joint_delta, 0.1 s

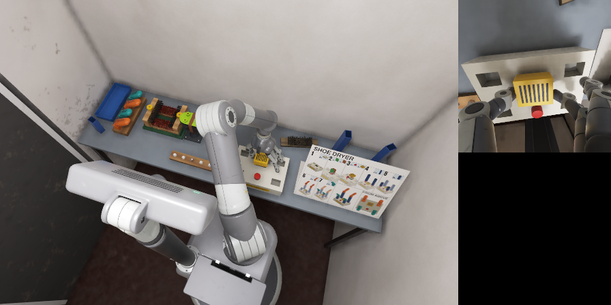R joints -43 49 -39 112 24 52 60, 508 68 113, -16 -10 -98, -4 -99 11, 64, tips 0 -45 175, 30 94 176, 0 42 178, -30 94 176. Torso joints 862. Base. Camera -91 -16 1368, 41 18 -90, 38 -92 -1

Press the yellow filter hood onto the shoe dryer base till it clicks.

R503497503506506492496485t500529493i500500500m500457486r500500500
